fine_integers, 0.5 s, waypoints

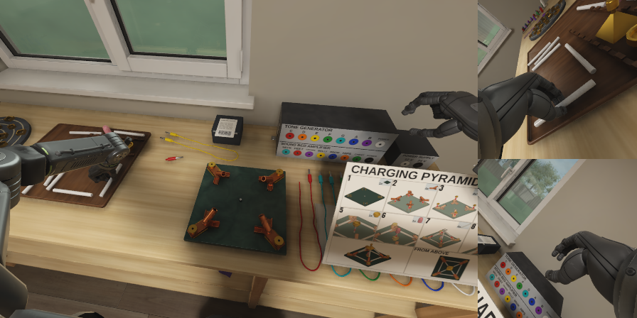R 512 -288 371, 58 27 -77, 70 32 64, 28, tips 13 19 105, 20 59 105, 5 60 105, -8 34 55, -18 33 50. L 513 533 23, 0 0 -100, 7 -100 0, 8, tips 13 -29 104, 20 -49 105, 6 -49 105, -8 -34 53, -18 -33 48. Base. Head 8 48. Camera 132 11 630, 66 9 -74, 14 -99 0
51162,-28814,37111,14279,22322,8163,2815,1292,1893,10484,1978,5937,10527,509,5999,10532,-824,3401,5545,-1813,3281,4967,51331,53343,2304,31378,1094,-14,788,1251,-2862,10443,1982,-4878,10538,582,-4942,10491,-839,-3403,5268,-1760,-3325,4822,0,0,0,1391,8373

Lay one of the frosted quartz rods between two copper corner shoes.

51111,-28881,37127,14280,22341,8106,2815,1302,1897,10487,1974,5885,10524,507,6004,10528,-828,3403,5490,-1799,3289,4969,51321,53325,4325,31378,1098,-11,0,1356,-3672,10217,1909,-4538,10453,551,-4708,10425,-834,-3402,4975,-1754,-3330,4522,21,-58,2,1417,8373
